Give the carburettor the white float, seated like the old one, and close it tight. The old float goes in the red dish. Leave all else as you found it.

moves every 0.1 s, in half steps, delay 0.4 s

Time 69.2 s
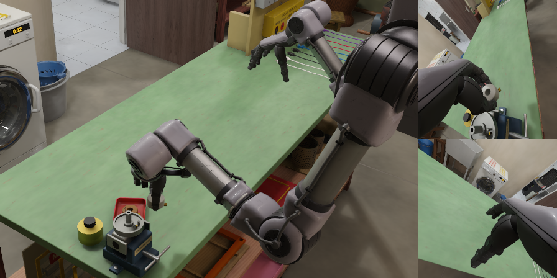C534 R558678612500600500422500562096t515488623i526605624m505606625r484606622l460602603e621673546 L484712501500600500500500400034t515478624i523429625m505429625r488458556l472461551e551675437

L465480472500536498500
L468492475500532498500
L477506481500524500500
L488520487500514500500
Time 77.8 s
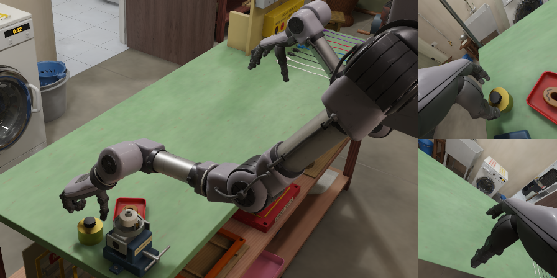C534 R558678612500600500422500562096t515488623i526605624m505606625r484606622l460602603e621673546 L443728506500600500593500463069t515495624i524411625m505411625r489460566l473462559e536666461

L502516498
L505532497
L505546497
L502548500
L500542500
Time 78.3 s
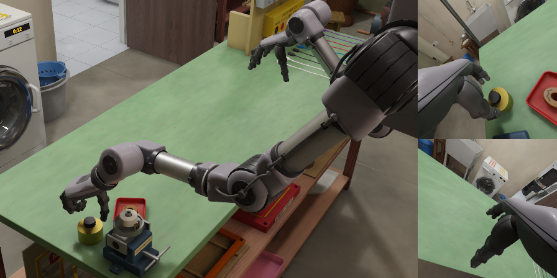C534 R558678612500600500422500562096t515488623i526605624m505606625r484606622l460602603e621673546 L443729506500600500593500464069t515495624i524411625m505411625r489460566l473462559e536666461

L500530500
L500514500
hold
hold
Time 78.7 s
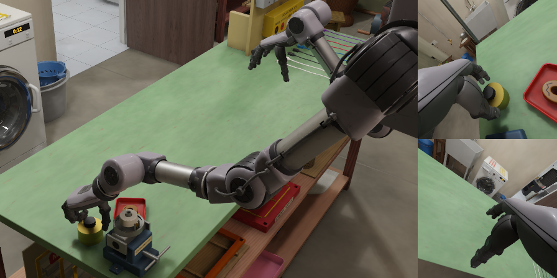C534 R558678612500600500422500562096t515488623i526605624m505606625r484606622l460602603e621673546 L443736506500600500593500464069t515495624i524411625m505411625r489460566l473462559e535664463

hold
Lt500498500i500501500m500502500
Lt500494500i500505500m500505500
hold
